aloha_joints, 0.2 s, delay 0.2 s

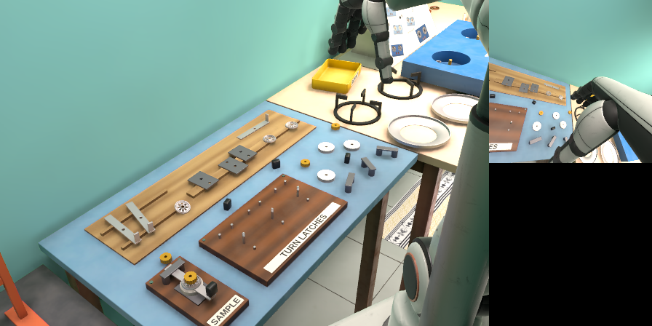R joints 26 -23 105 -4 76 -51, 463 -112 322, 0 0 -100, 100 0 0, 136, tips 21 -15 175, 30 148 177, 6 149 178, -18 150 173, -40 147 146. Torso joints 359. Base. Camera -288 491 736, 75 -34 -57, -44 -90 -4
[0.460, -0.396, 1.835, -0.073, 1.329, -0.883, 1.00, 0.021, -0.015, 0.175, 0.030, 0.148, 0.177, 0.006, 0.149, 0.178, -0.018, 0.150, 0.173, -0.040, 0.147, 0.146, 0.359, 0.000, 0.000, 0.000]

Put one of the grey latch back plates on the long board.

[0.460, -0.396, 1.835, -0.073, 1.329, -0.882, 0.94, 0.021, -0.015, 0.175, 0.025, 0.148, 0.177, 0.006, 0.110, 0.168, -0.018, 0.118, 0.171, -0.039, 0.132, 0.151, 0.359, 0.000, 0.000, 0.000]
